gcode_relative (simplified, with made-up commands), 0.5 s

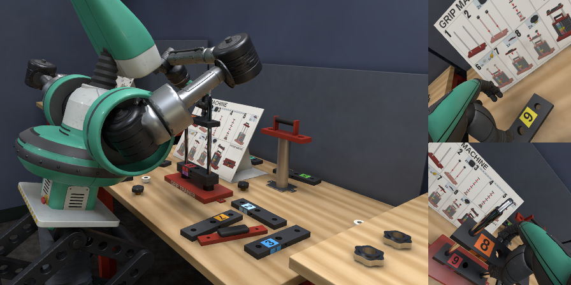R 436 70 252, 5 -8 -100, 100 4 4, 42, tips 16 22 124, 24 79 125, 6 79 125, -10 43 56, -22 42 51. L 461 423 92, 0 0 -100, -100 -1 0, 64, tips 15 -7 124, 24 -86 125, 6 -87 125, -10 -40 66, -21 -39 59. Base. Camera -218 -937 483, 57 78 -25, 81 -58 2

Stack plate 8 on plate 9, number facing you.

T1 G91 G1 X-0.8 Y1.5 Z-94.0 A0.4 B-0.2 C0.5 S27.5
T2 G91 G1 X0.0 Y0.0 Z0.0 A0.0 B0.0 C0.0 S64.4
